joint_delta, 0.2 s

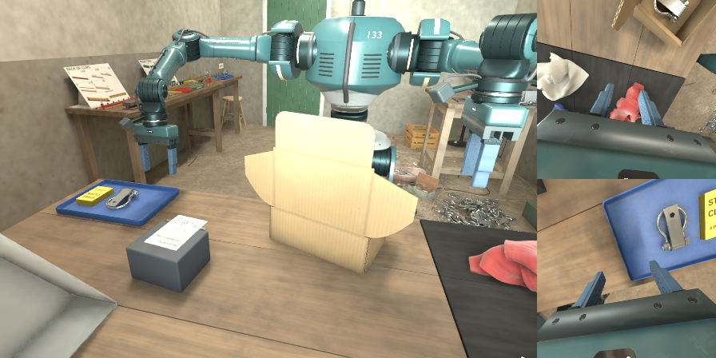R joints 102 71 -122 90 93 -65 18, 461 -447 112, 9 1 -100, 0 -100 -1, 78. L joints 87 44 -77 80 85 -99 -48, 542 276 237, 1 1 -100, -99 -11 -1, 44. Torso joints 411. Base. Camera 1124 121 442, -86 -32 -40, -35 94 1

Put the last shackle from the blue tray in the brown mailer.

R465493524376547508341500
